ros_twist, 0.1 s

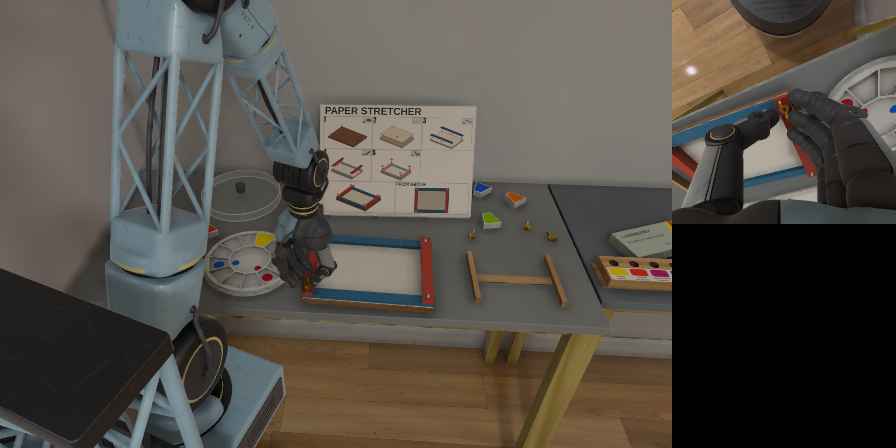R 470 -12 80, 0 0 -100, 11 99 0, 11, tips 0 -18 176, 30 16 178, 0 16 178, -30 16 178. Base. Camera -247 -398 864, 72 32 -62, 40 -92 0

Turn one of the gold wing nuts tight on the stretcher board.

twist: {linear: {x: 0.000, y: 0.000, z: -0.021}, angular: {x: 0.00, y: 0.00, z: -1.60}}
gripper: {position: 0.011}
thumb: {thumb_x: 0.000, thumb_y: 0.000, thumb_z: 0.000}
index: {index_x: 0.000, index_y: 0.000, index_z: 0.000}
middle: {middle_x: 0.000, middle_y: 0.000, middle_z: 0.000}
ring: {ring_x: 0.000, ring_y: 0.000, ring_z: 0.000}
cmd_vel: {linear: {x: 0.000, y: 0.000}, angular: {z: 0.00}}
